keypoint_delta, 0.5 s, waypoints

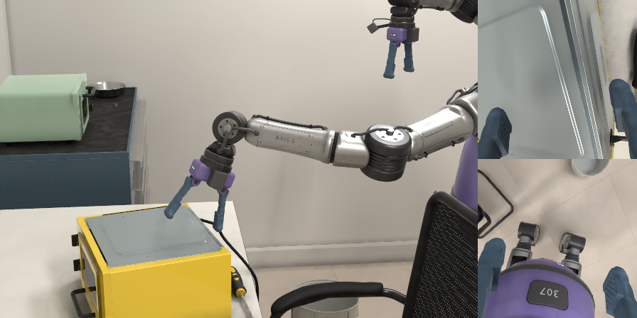R 441 420 2097, 0 100 0, 64 0 77, 100. L -97 617 1506, -37 92 -14, 86 40 32, 100. Camera 1538, 0 31 95, 100 0 0

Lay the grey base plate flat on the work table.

R500500500 L499532500502499499501501500
